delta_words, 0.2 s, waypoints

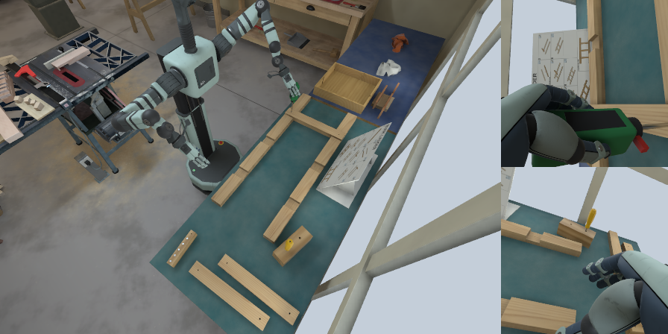R -240 906 639, 38 89 25, 55 0 -83, 80, tips 13 -7 104, 18 86 105, 3 86 105, -11 86 102. L 234 993 1167, 47 88 8, -27 6 96, 36, tips 12 -19 106, 21 -67 106, 3 -68 107, -10 -88 103. Base. Camera 1206, -2 84 54, 100 2 0

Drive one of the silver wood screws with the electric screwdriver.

R right 1 tipaway 0 open 1t500500500i500500500m500500500r500501500 L down 9 away 1 tipleft 1 close 15t506463487i498517497m501511498r501502501 B500500500
